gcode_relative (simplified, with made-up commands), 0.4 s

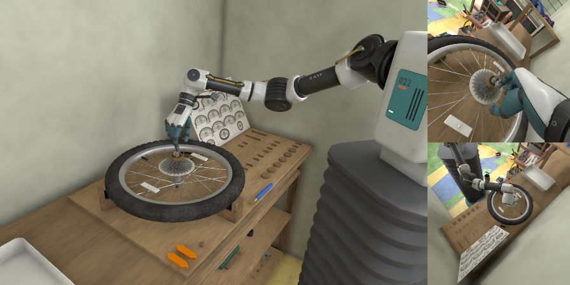R 461 -523 971, 0 0 -100, 68 73 0, 30, tips 15 15 124, 15 77 125, 6 43 74, -10 40 66, -22 39 60. Base. Camera 625 466 1477, -25 -86 -45, -96 26 4

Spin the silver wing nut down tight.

G91 G1 X-14.3 Y14.4 Z-0.1 A0.1 B0.0 C7.4 S28.4
